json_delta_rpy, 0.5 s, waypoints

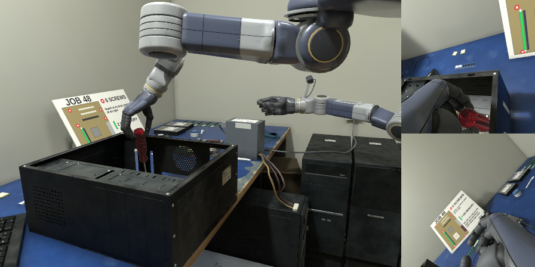R 595 -29 226, -12 99 -5, 99 12 1, 8, tips 18 31 106, 18 63 108, 7 44 74, -10 40 66, -21 39 60. L 523 470 184, 8 -10 -99, -27 -96 8, 23, tips 13 -29 124, 21 -68 125, 4 -66 125, -13 -62 121, -28 -65 109. Base. Camera -417 693 411, 88 -40 -24, -42 -91 -2

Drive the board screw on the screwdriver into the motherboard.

{"right": {"position": {"x": 0.3, "y": 0.3, "z": 0.0}, "thumb": {"thumb_x": 0.1, "thumb_y": -0.7, "thumb_z": 0.0}, "index": {"index_x": 0.0, "index_y": 0.0, "index_z": -0.1}, "middle": {"middle_x": 0.0, "middle_y": 0.0, "middle_z": 0.1}, "ring": {"ring_x": -0.1, "ring_y": 0.2, "ring_z": 0.0}, "little": {"little_x": 0.1, "little_y": 0.2, "little_z": 0.5}}, "left": {"position": {"x": -0.2, "y": 0.8, "z": -1.9}, "rotation": {"roll": 5.4, "pitch": -2.9, "yaw": -47.9}, "grip": 0.08, "thumb": {"thumb_x": 6.0, "thumb_y": -37.0, "thumb_z": -17.0}, "index": {"index_x": -0.9, "index_y": 25.9, "index_z": -10.3}, "middle": {"middle_x": 0.9, "middle_y": 13.2, "middle_z": -5.2}, "ring": {"ring_x": 0.0, "ring_y": -0.4, "ring_z": 0.0}, "little": {"little_x": 0.1, "little_y": -0.6, "little_z": 0.0}}, "base": {"forward": -0.2, "left": -0.1, "turn_left": 0.0}}
